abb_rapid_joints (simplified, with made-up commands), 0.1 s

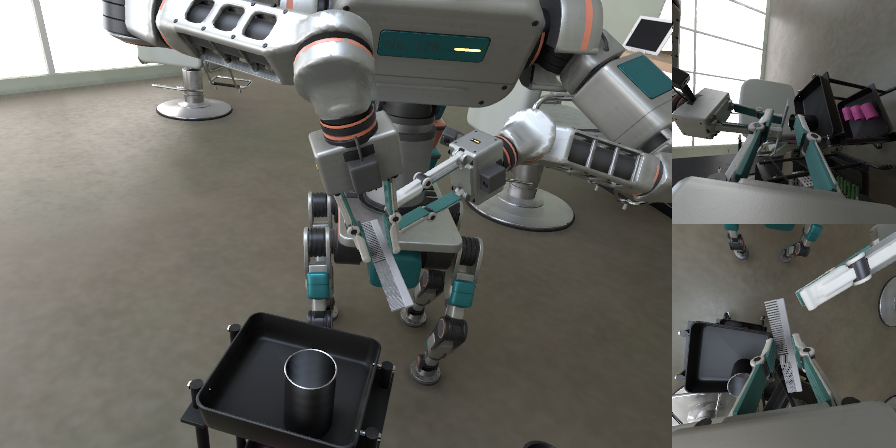R joints -54 147 82 92 142 -92 73, 625 -115 784, -17 30 -94, -15 93 32, 28. L joints 81 35 -76 133 32 -52 148, 549 -73 798, 47 -82 -34, -17 29 -94, 38. Torso joints 105. Camera 1171 -197 1119, -87 3 -49, 0 100 7
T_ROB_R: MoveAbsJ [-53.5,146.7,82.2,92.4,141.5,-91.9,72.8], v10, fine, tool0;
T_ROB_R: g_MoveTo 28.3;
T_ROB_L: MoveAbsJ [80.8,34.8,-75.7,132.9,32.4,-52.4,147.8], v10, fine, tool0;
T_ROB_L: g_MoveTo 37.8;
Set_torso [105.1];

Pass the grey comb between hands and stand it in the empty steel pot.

T_ROB_R: g_MoveTo 23.9;
T_ROB_L: MoveAbsJ [80.2,29.9,-76.3,127.4,31.0,-51.5,146.6], v300, fine, tool0;
